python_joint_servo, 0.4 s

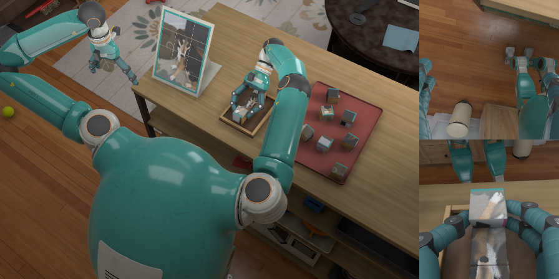R joints 123 24 -125 46 -11 105 130, 458 -29 58, -80 13 -59, 17 99 0, 35, tips 0 -27 145, 12 25 146, -12 25 147. L joints 123 117 -63 131 -55 105 -42, 306 346 244, 0 0 -100, 0 -100 0, 126, tips 0 75 145, 12 -74 147, -12 -74 147. Torso joints 386. Base. Camera -295 -320 1191, 45 26 -85, 43 -90 -5
right.servo_j([2.152, 0.418, -2.179, 0.807, -0.184, 1.827, 2.268])
right.gripper.move(0.035)
right.move_thumb(0.000, -0.027, 0.145)
right.move_index(0.012, 0.025, 0.146)
right.move_middle(-0.012, 0.025, 0.147)
left.servo_j([2.138, 2.036, -1.103, 2.290, -0.964, 1.824, -0.726])
left.gripper.move(0.126)
left.move_thumb(0.000, 0.075, 0.145)
left.move_index(0.012, -0.074, 0.147)
left.move_middle(-0.012, -0.074, 0.147)
torso.move(0.386)
base.move(0.000, 0.000, 0.000)

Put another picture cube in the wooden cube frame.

right.servo_j([2.106, 0.389, -2.181, 0.756, -0.199, 1.824, 2.247])
right.gripper.move(0.020)
right.move_thumb(0.000, -0.011, 0.141)
right.move_index(0.012, 0.013, 0.143)
right.move_middle(-0.012, 0.011, 0.143)
